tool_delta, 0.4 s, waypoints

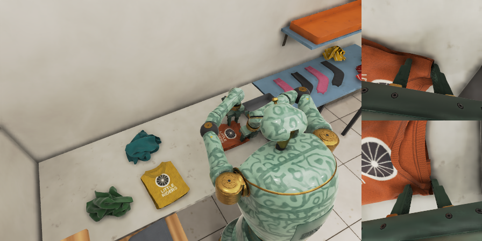R 303 1096 803, -13 99 11, 91 7 41, 40. L 247 1096 925, -1 99 -12, 91 6 42, 39. Base. Camera 1914, -5 75 66, 100 6 0

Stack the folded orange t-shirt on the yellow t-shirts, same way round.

R500496503499501500490 L501495504500499500491 B500500500
